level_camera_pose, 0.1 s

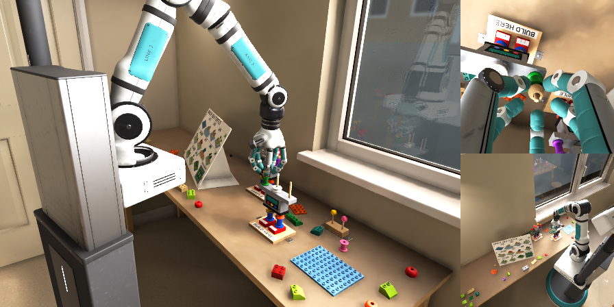R 127 411 956, -3 100 6, 4 -6 100, 36, tips 0 -26 146, 24 -8 146, 15 21 146, -15 21 146, -24 -8 146. Base. Camera 619, 0 35 94, 100 -1 0
R532603489497600506504494600036t500500500i500500500m500500500r500500500l500500500 B500500500

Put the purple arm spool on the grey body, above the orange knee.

R528596492498600506503494600053t500490500i510497500m506508500r494508500l490497500
